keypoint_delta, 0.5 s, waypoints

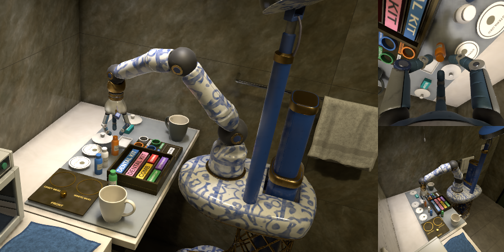R -211 851 1437, 0 100 -1, -96 0 28, 36, tips 0 -27 146, 22 13 146, -22 13 146. Base. Camera 1798, 6 48 87, 99 -11 0

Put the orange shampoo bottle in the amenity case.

R501504500503501499494501502t500499500i502501500m498501500 B500500500
